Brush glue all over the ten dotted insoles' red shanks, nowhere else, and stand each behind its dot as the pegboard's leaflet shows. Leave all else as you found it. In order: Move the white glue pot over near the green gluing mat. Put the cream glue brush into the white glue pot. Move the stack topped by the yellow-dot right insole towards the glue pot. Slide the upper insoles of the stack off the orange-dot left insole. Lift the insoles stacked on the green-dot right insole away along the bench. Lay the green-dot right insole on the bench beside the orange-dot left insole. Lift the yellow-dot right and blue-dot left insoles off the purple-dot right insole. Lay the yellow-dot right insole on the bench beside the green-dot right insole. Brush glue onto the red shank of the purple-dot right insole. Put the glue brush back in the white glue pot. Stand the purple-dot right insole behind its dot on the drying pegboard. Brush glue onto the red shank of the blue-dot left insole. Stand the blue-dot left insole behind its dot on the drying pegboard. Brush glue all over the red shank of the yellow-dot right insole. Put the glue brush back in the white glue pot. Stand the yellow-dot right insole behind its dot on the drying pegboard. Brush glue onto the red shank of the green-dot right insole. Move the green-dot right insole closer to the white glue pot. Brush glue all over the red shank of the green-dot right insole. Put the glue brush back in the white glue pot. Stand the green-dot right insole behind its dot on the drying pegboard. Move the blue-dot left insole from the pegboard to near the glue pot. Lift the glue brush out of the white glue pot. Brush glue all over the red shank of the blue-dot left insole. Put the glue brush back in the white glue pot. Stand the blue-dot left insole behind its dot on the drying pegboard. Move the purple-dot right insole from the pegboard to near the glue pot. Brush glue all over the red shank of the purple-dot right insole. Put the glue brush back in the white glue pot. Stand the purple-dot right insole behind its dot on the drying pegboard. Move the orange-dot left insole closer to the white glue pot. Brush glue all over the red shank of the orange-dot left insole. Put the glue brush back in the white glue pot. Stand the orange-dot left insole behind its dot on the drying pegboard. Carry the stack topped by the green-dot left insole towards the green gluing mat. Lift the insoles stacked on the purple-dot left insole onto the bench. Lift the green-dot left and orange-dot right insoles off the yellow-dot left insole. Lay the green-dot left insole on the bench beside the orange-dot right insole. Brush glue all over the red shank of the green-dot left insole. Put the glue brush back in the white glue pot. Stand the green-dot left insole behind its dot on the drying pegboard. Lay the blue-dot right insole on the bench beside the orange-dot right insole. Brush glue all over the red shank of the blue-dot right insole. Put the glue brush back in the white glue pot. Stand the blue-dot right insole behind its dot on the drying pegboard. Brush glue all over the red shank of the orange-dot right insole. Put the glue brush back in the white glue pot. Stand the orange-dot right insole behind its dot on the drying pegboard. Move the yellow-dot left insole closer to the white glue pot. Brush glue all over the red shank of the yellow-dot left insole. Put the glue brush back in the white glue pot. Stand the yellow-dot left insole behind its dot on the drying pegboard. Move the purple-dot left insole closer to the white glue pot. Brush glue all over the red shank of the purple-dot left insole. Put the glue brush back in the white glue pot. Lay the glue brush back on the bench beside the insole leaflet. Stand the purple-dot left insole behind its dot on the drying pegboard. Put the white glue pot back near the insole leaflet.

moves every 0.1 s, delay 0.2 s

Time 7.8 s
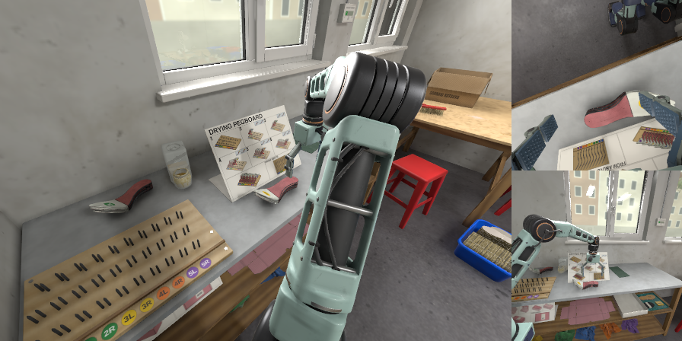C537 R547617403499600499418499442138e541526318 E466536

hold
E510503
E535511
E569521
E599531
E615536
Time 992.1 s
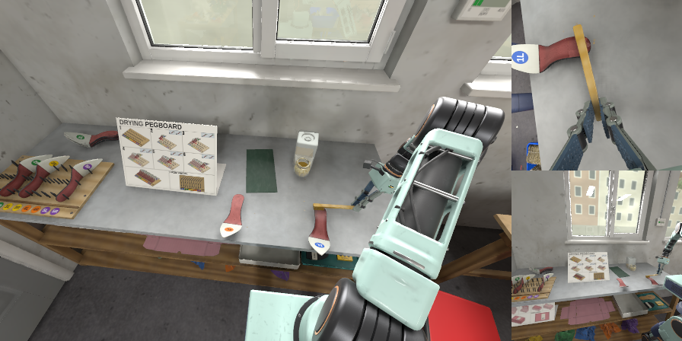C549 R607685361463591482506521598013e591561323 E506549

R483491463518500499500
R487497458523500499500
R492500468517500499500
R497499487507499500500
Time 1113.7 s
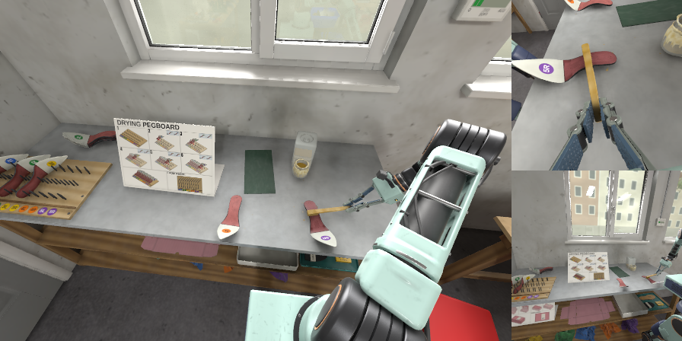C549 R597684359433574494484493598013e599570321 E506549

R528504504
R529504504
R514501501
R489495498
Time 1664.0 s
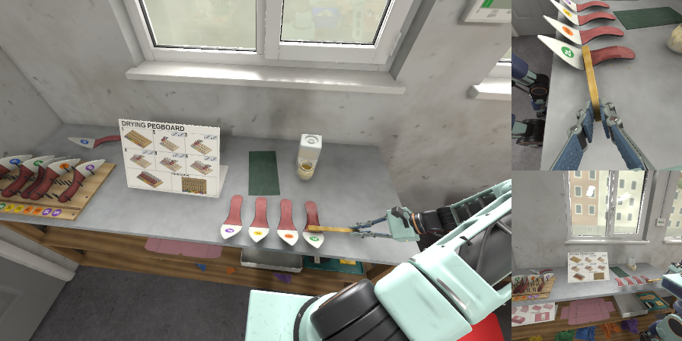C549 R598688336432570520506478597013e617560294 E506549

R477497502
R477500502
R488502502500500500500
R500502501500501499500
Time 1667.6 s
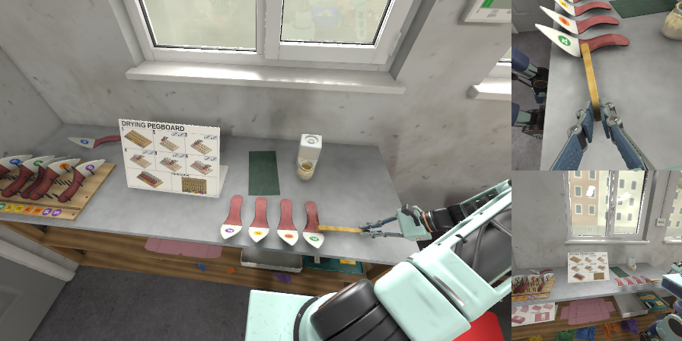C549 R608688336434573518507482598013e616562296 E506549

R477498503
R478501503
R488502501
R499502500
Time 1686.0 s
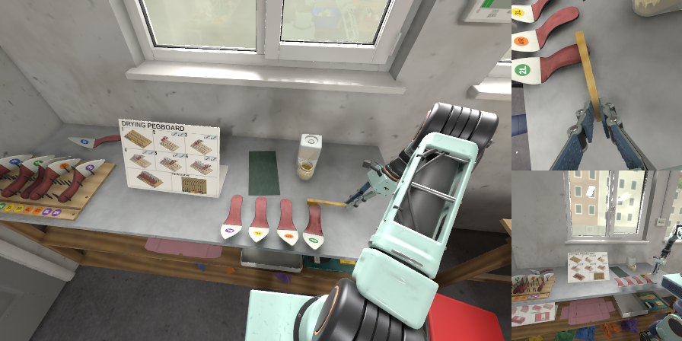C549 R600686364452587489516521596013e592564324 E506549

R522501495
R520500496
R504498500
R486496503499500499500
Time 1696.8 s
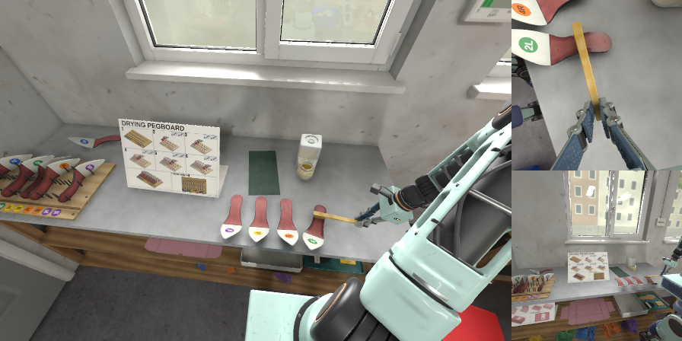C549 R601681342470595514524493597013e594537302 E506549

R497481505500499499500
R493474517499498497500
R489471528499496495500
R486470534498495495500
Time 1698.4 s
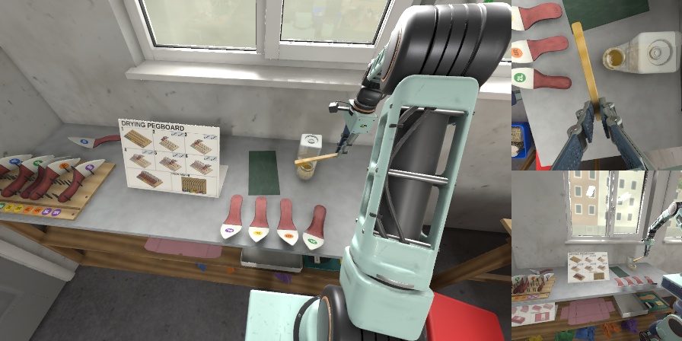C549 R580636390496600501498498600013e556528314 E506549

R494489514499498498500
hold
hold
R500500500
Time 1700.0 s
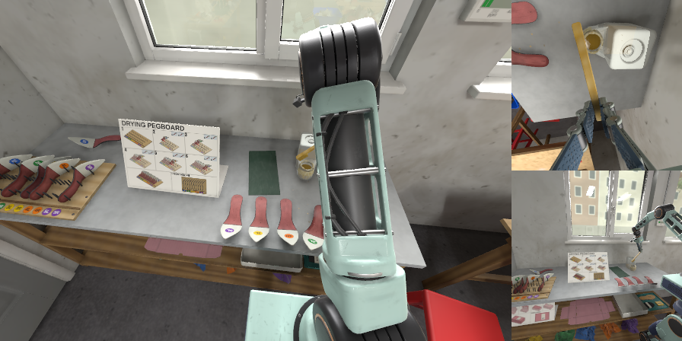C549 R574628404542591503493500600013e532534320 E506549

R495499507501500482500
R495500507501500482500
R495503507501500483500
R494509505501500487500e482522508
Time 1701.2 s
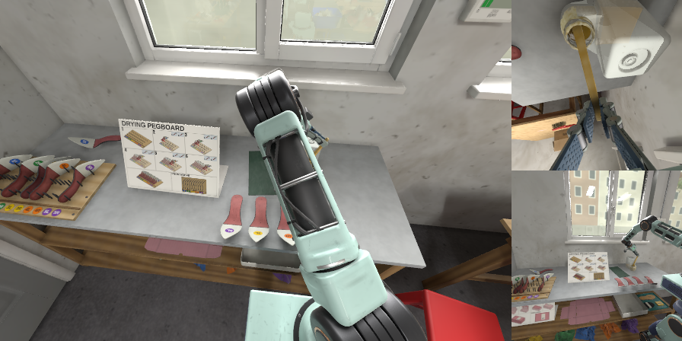C549 R570644409574567505494500600013e511554328 E506549

R508511500500500508500
R508510500500500509500
R509510500499500509500
R510508501499500508500
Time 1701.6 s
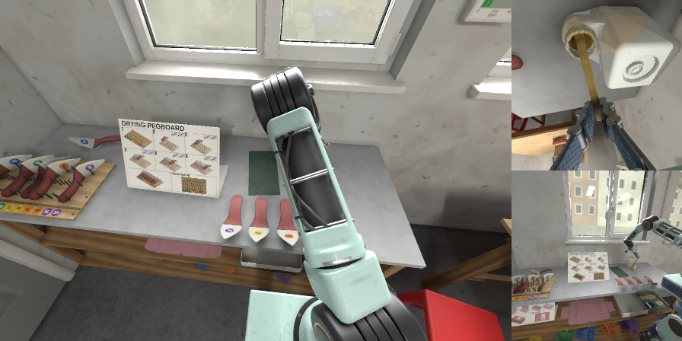C549 R573650409565576504494500600013e517553330 E506549

R508507501500500507500
R506505500500499506500
hold
R500501500500500500515
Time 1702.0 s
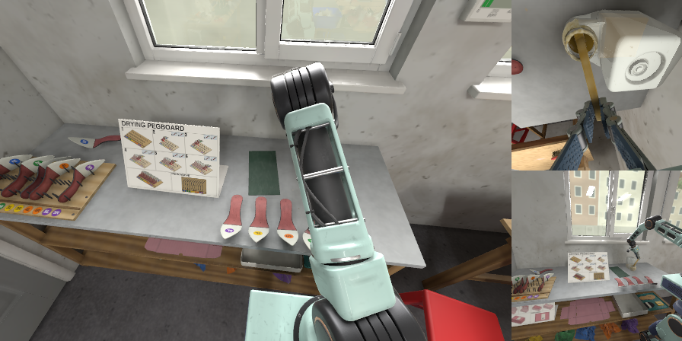C549 R577654409556583503494500600013e525552331 E506549

hold
hold
hold
hold
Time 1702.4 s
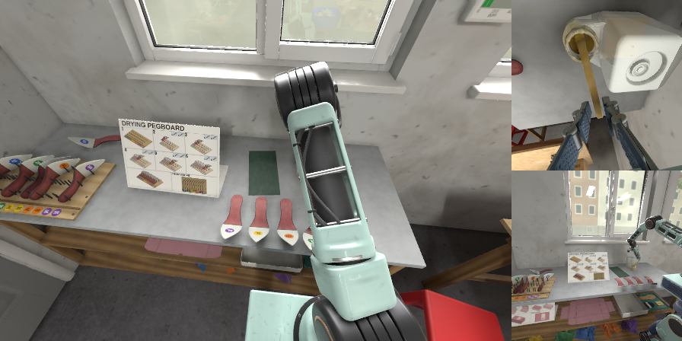C549 R577654409555583503494500600028e526551331 E506549

hold
hold
hold
R498497500
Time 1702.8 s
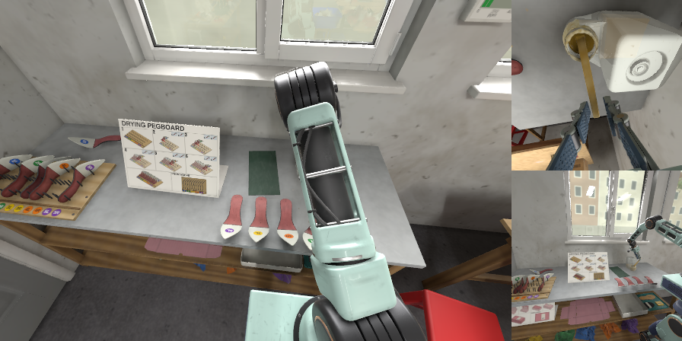C549 R577654409555583503494500600028e526551331 E506549

R494490499
R494483494502500502500
R502478483505499505500
R514478470509497509500
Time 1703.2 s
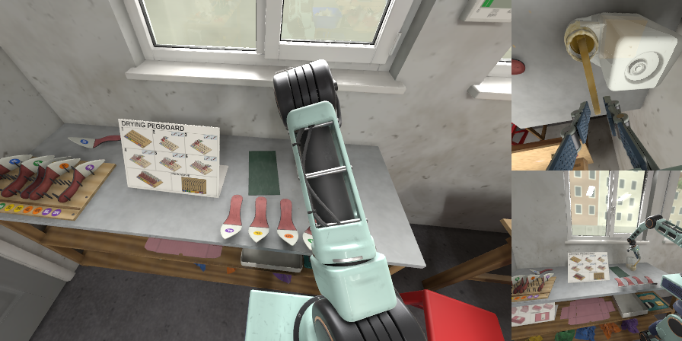C549 R575651408555584504493500600028e525550331 E506549

R526485459512496513500
R533492452513495515500
R535497451512495516500
R531499455511496515500
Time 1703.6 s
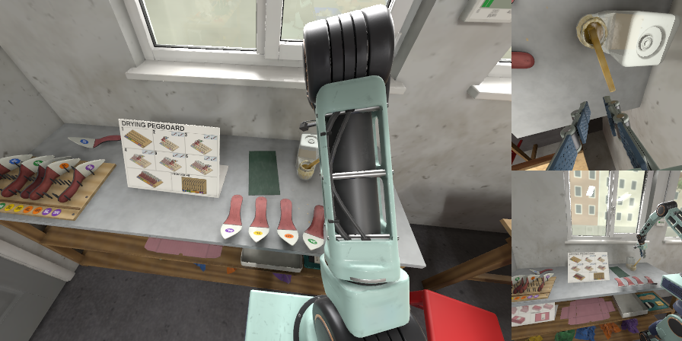C549 R583643395541589519490483598028e532530317 E506549

R525500466509497511500e543482466
R519500475506498508500e533490474
R514501480505498508500e533494477
R515502480505498508500
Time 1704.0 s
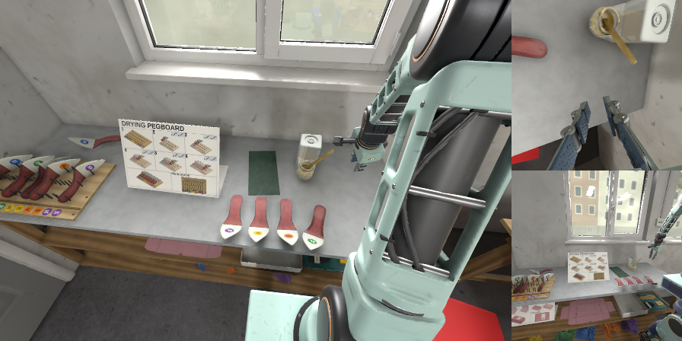C549 R596643378522591536489466593028e552516298 E506549

R516502479505498507500
R515502480504498507500
R515503480505498507500e536503471
R515504479505498507500e534505471
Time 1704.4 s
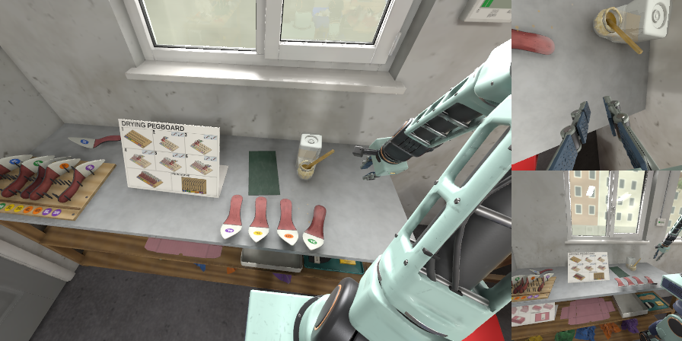C549 R602643369511590543491458590028e568514287 E506549

R516503479505498507500e534507469
R517503477505497508500e534510466
R522506471507497510500e538514462
R526508465509497512500e540519458
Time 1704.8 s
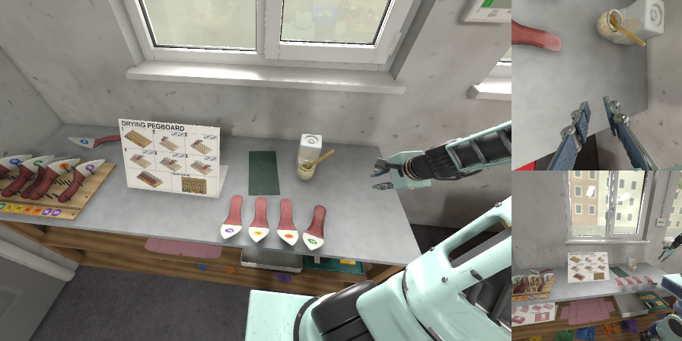C549 R609644360500587550493450587028e583516275 E506549

R530510460510496514500
R533513454511495515500
R535515451511494517500
R536518450511494518500
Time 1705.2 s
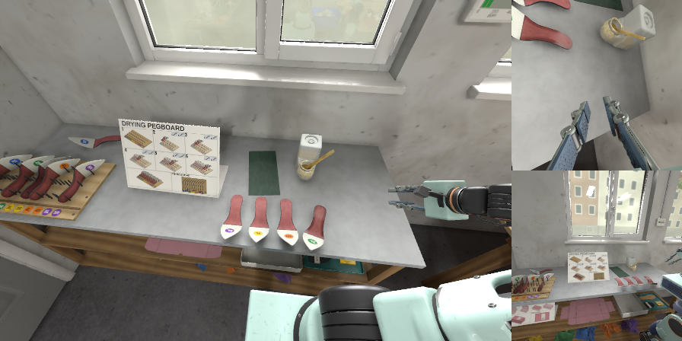C549 R619647347484579559499440580028e600524257 E506549

R535520451510495517500
R534522451510495517500
R532523453509494516500
R531526455508494516500
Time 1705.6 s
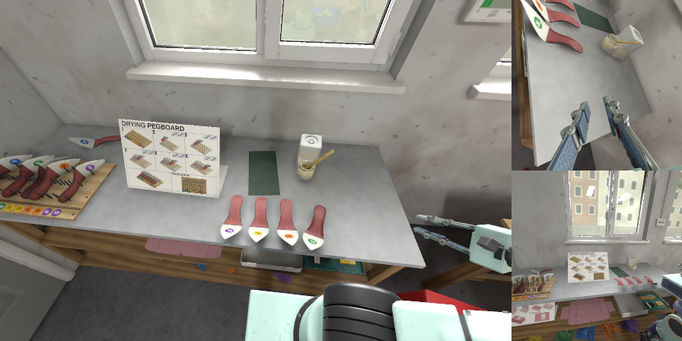C549 R637655324458559569511428568028e618545241 E506549

R524523464506495513500
R516518476504497509500
R509510489502498504500
R503505497
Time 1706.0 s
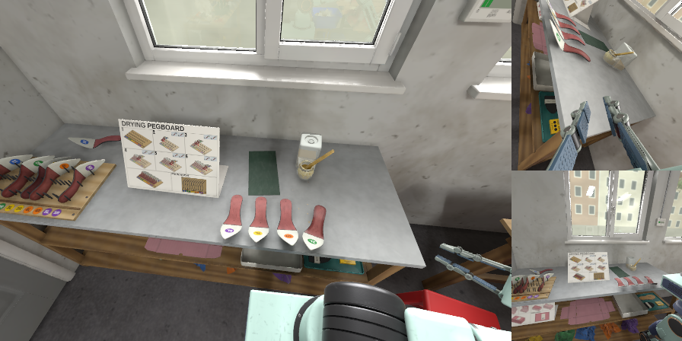C549 R649665306442539571523424560028e629574236 E506549

hold
hold
hold
hold
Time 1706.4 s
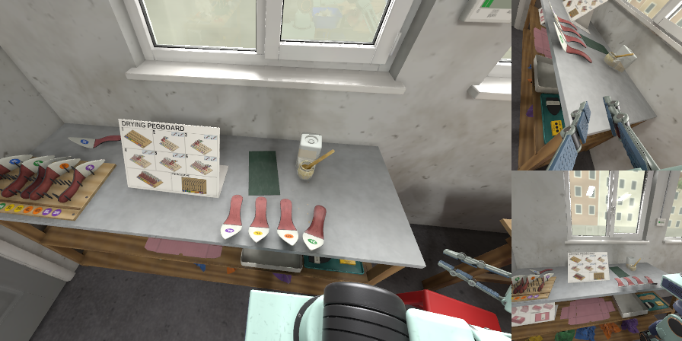C549 R651667304440537571523423560028e631581236 E506549

B500503500
B500507500
B500512500
B499515500
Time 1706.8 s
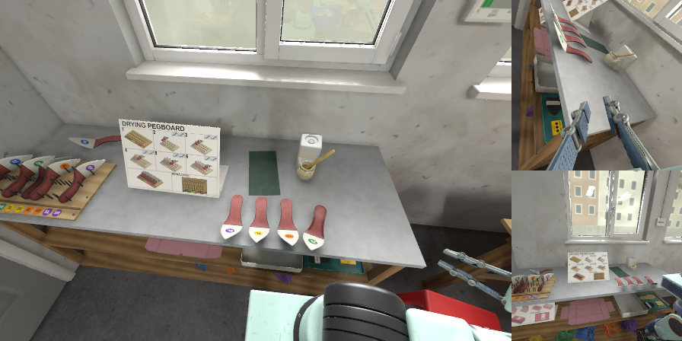C549 R651667304440537571523423560028e631581236 E506549

B499518500
B499522500
B499525500
B499527500
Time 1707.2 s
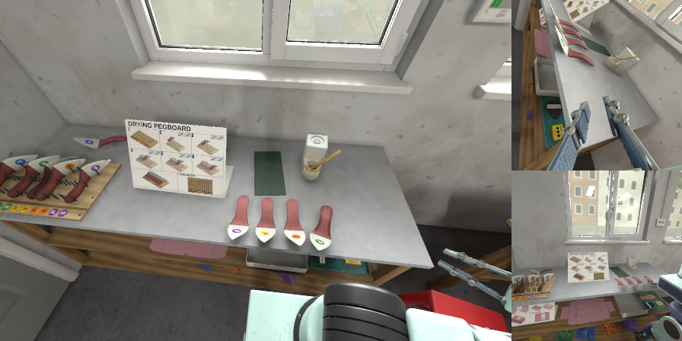C549 R651667304440537571523423560028e632581236 E506549

B499530500
B499532500
B499534500
B499536500
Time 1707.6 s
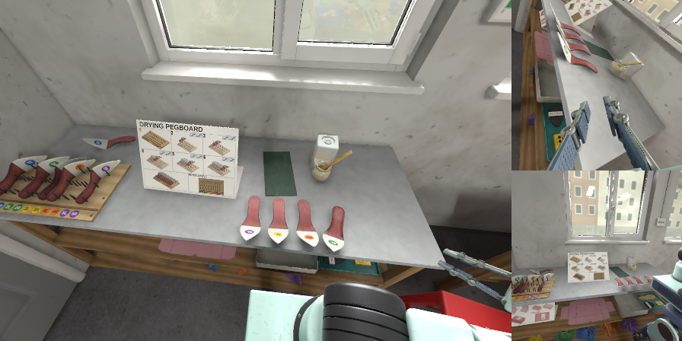C549 R651667304440537571523423560028e632581236 E506549

B498537500
B498538501
B499538501
B499538500
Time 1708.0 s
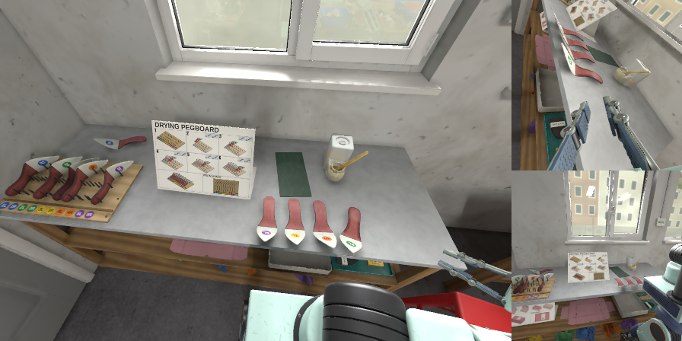C549 R651666304440537571523423560028e633581236 E506549

B499538500
B499537500
B499535500
B498534500
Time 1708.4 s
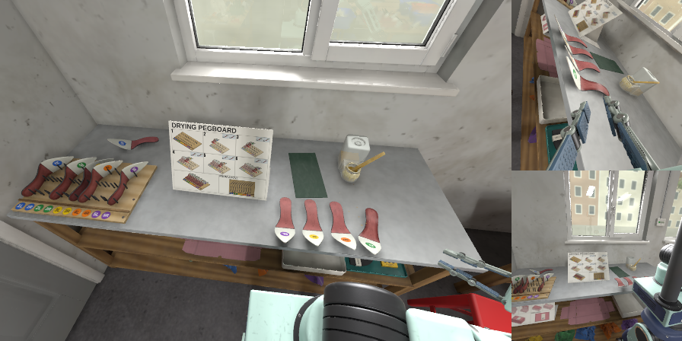C549 R651667304440537571523423560028e633581236 E506549

B498533500
B499530500
R501500500500500501500 B499528500
B499525500
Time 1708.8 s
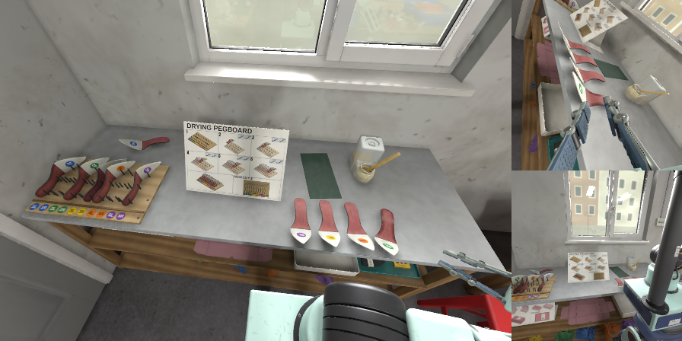C549 R651667304440537571523423560028e633581236 E506549

B499522500
B500519500
B500516500
B500512500
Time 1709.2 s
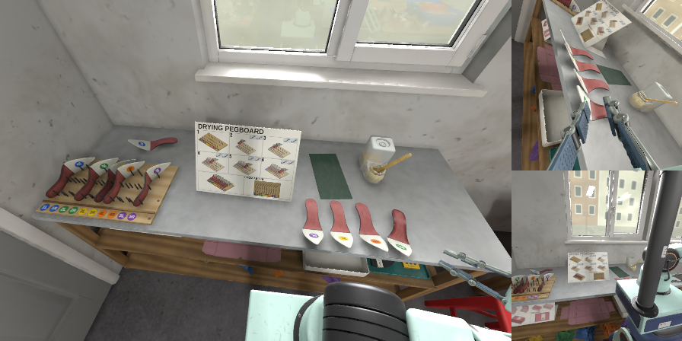C549 R651666304440537571524424560028e632581236 E506549

B499508500
B499504500
hold
hold
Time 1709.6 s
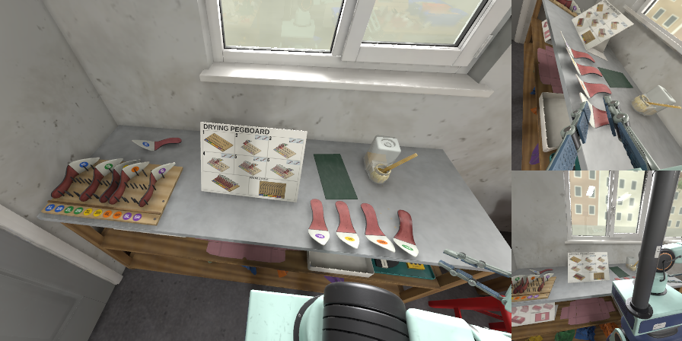C549 R651667304440537571524424560028e631581236 E506549

R499506502500500500497
R497513504500500500497
R495520506
R494524508
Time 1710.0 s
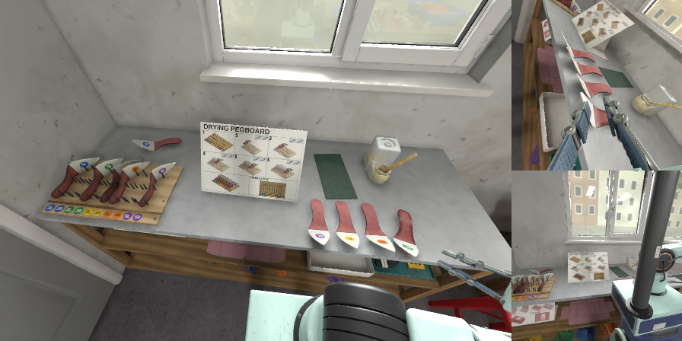C549 R650668305440537571524424560025e631582236 E506549

R493526509
R493524510
R491518512
R489512514
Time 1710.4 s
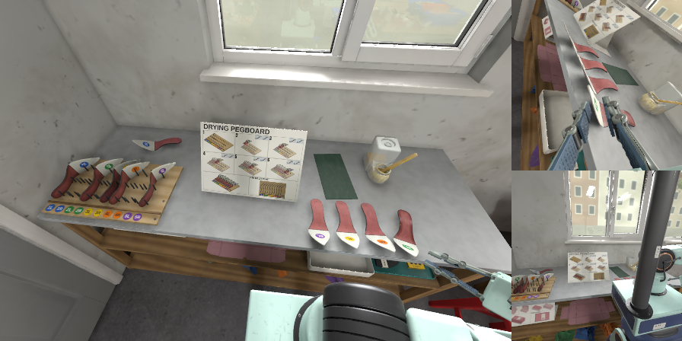C549 R648679308440536571524424560025e632589239 E506549

R489508514
R491505511
R495503506
hold
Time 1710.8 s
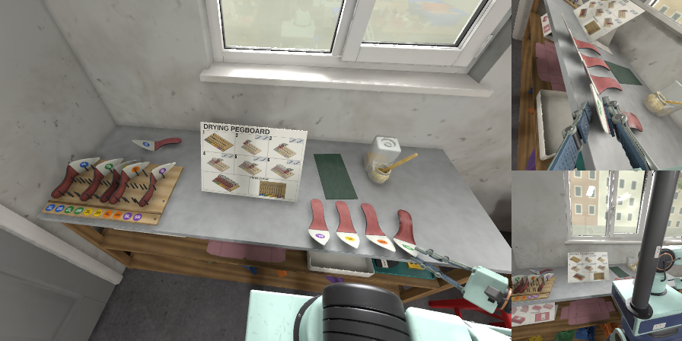C549 R643684313440537571524424560025e633591241 E506549

hold
R501500500500500500475
hold
hold
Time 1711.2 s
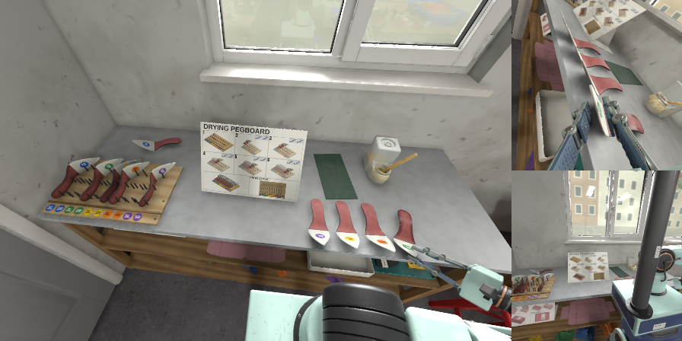C549 R642684315440537571524424560025e633591241 E506549

hold
hold
hold
hold
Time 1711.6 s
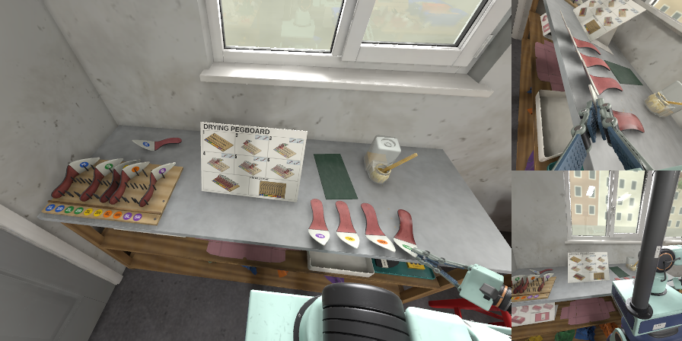C549 R642684315440537571524424560004e633591241 E506549

hold
hold
R500490499
R500478499
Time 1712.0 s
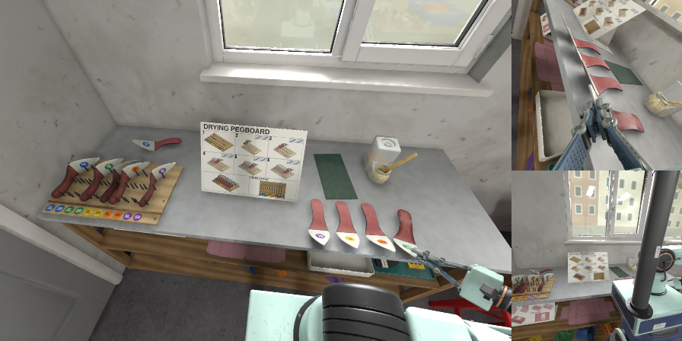C549 R642684315440537571524424560003e633591241 E506549

R500461500
R500448500
R500441500
R499442500
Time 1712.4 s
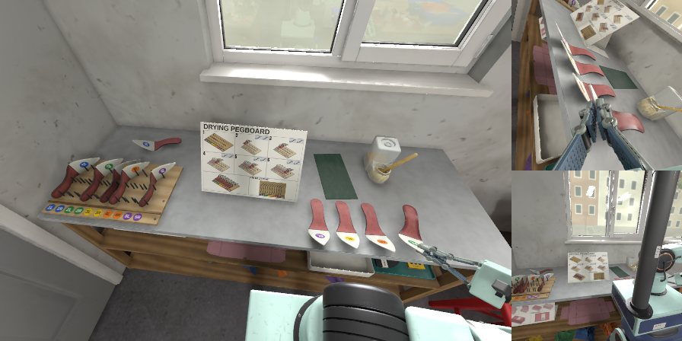C549 R642675315440537571524424560003e632583240 E506549

R500455500e490471495
R500471500
R500488500
R500496500
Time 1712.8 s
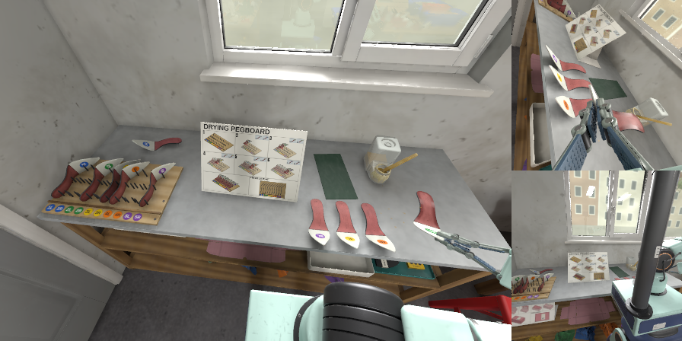C549 R642650315440538571523424560003e627564238 E506549

R500500500500500500500
hold
hold
B500501500
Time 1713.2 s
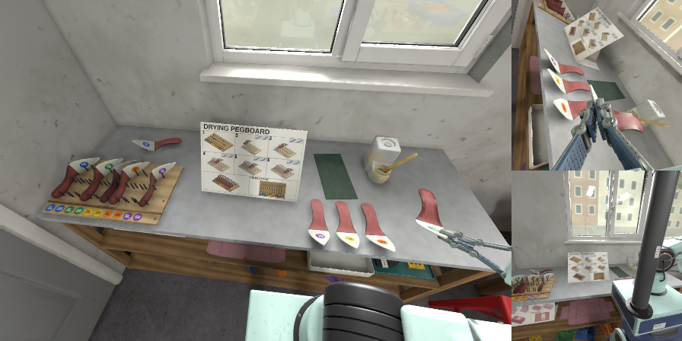C549 R642648315440537571524424560003e626562237 E506549

B500504500
B500506500
B500508500
B500511500
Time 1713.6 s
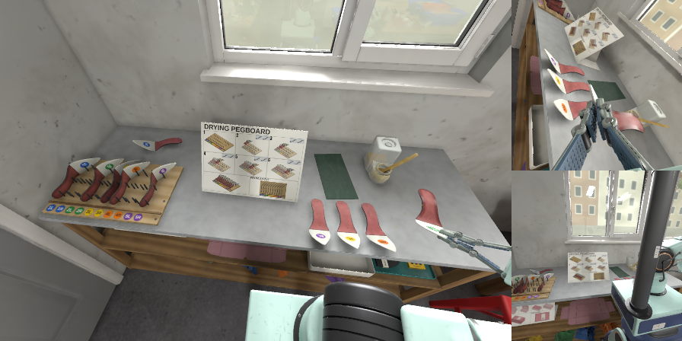C549 R642648315440537571524424560003e626562238 E506549

B500513500
B500515500
B500517500
B500520500
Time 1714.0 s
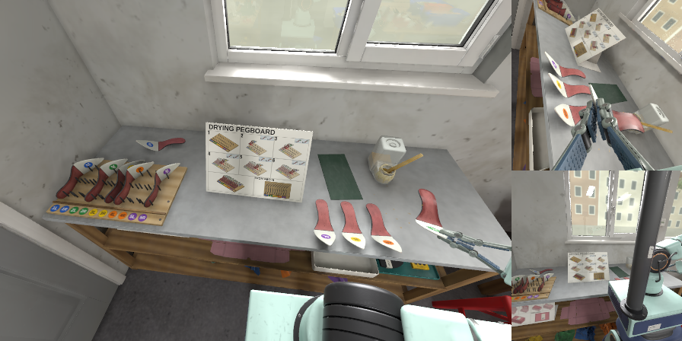C549 R642648315440537571524424560003e627562237 E506549

B500522500
B500524500
B500525500
B500527500
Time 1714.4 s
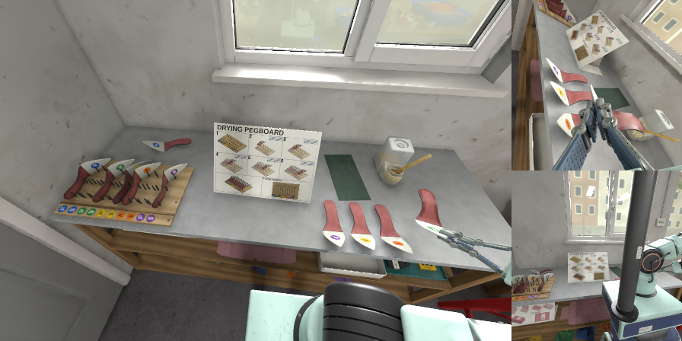C549 R642648315440537571524424560003e626562238 E506549

B500529500
B500531500
B500532499
B501534499
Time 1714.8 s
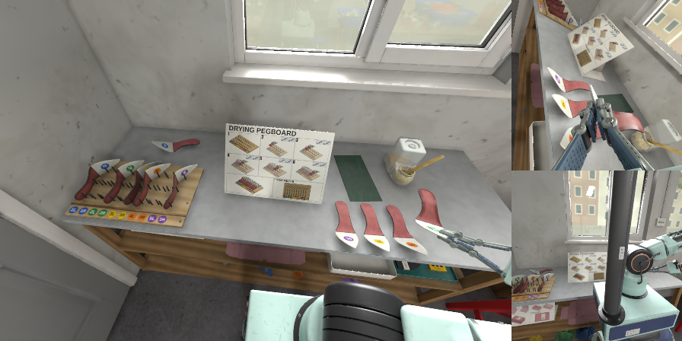C549 R642648315440537571524424560003e628562237 E506549

B501534500
B500536500
B500537500
B500538500
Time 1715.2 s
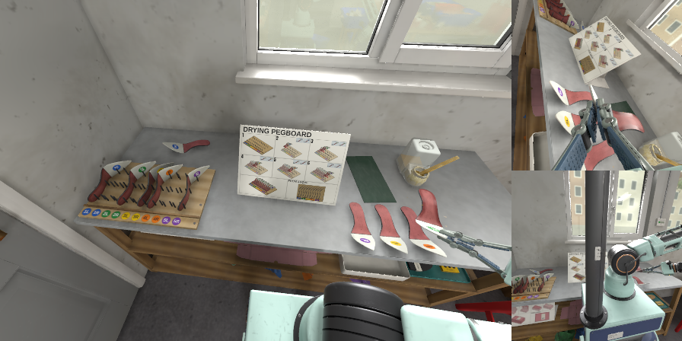C549 R642648315440537571524424560003e628562237 E506549

B500538500
B500538500
B500540500
B500540500
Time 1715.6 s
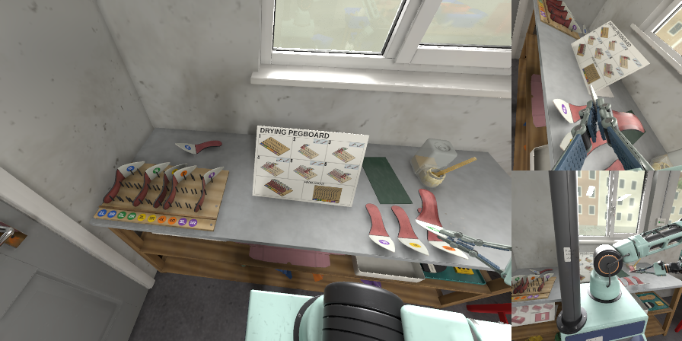C549 R642648315440537571524424560003e628562237 E506549

B500540500
B500540500
B500539500
B500539500
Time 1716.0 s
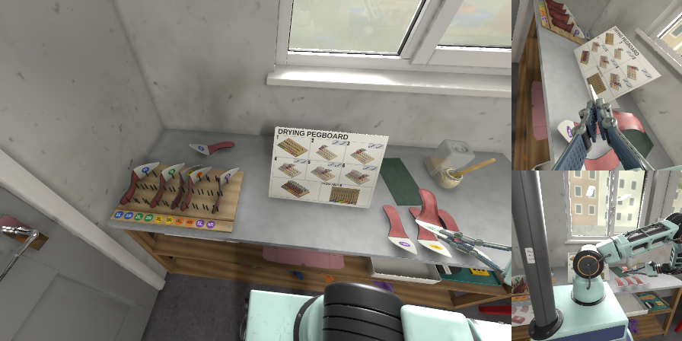C549 R642648315440537571524424560003e628562237 E506549

B500538500
B501538499
B501537499
B500537500
